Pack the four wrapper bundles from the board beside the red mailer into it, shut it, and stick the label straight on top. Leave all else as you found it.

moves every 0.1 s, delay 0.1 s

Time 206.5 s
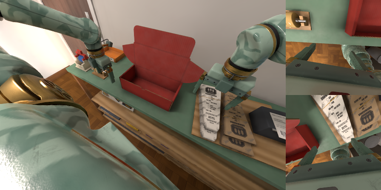C552 R567584307500600499575500434110e598519244 L450595354500600500575500434110e400506316 E541552

hold
E491499
E467496
E433492
E399488
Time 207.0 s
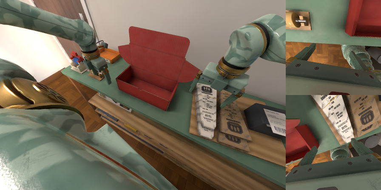C552 R561584312500600499580500439110e597519250 L442596350500600500579500439110e394506309 E537552

E376485
E366483
E373484
E396487
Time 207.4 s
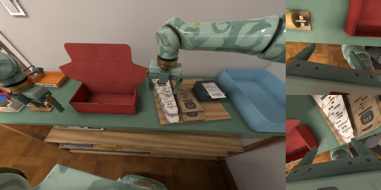C549 R522585329500600499598500479110e581520289 L398597314500600499598500479110e372507256 E512549

E431492
hold
hold
hold
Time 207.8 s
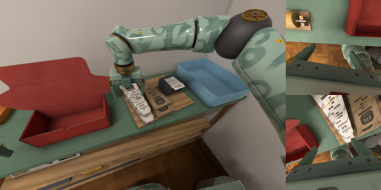C546 R486586330501600499599500515110e555520313 L375597271500600499599500515110e372508208 E491546

hold
hold
hold
L500488500
L500478499
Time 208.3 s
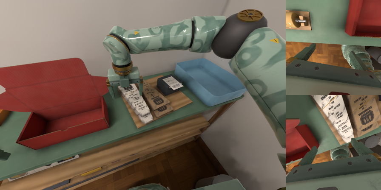C546 R484586330501600499599500517110e554521314 L375597269500600499599500517110e372508206 E490546

R501499499 L501475499
L501479500
L500488500
hold
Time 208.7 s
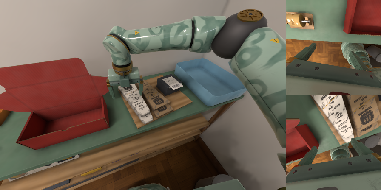C546 R484586330501600499599500517110e553520314 L375588269500600500599500517110e375503204 E490546

hold
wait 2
B498504502
B495510506
B491518511
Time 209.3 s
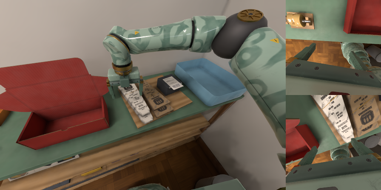C546 R484586330500600499599500517110e553520314 L375587269500600499599500517110e375503203 E490546

L498500498 B487524515
B483530518
B481534521
B480537523
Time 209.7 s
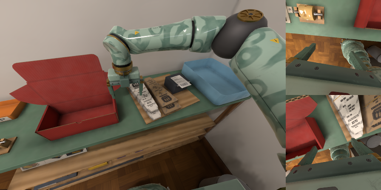C546 R484586330500600499599500517110e553520314 L375587269500600499599500517110e376503203 E490546

B480537523
B480537523
B481535522
B483532520
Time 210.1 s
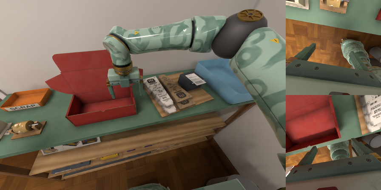C546 R484586330501600499599499517110e554520314 L375588269500600499599500517110e376503203 E490546

B486527516
B489521513
B493514509
B496506504
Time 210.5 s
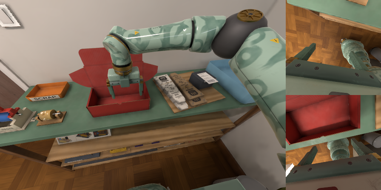C546 R484586330501600499599499517110e554520315 L375588269500600500599500517110e376503204 E490546

hold
hold
hold
hold
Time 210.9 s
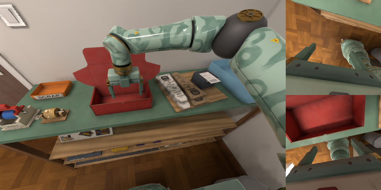C546 R484586330501600499599500517110e553520314 L375587269500600499599500517110e375503203 E490546

hold
hold
hold
hold
